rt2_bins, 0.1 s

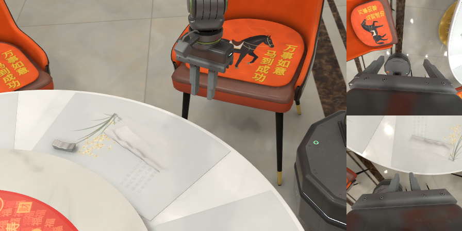R 385 -569 908, 10 -9 -99, -47 -88 3, 27. L 613 -79 1026, 0 0 -100, 0 -100 0, 110. Camera 1299 -556 1662, -74 -7 -67, -1 100 -8

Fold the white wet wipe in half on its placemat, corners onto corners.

0 130 110 116 127 124 114 192 128 128 128 128 128 128 0
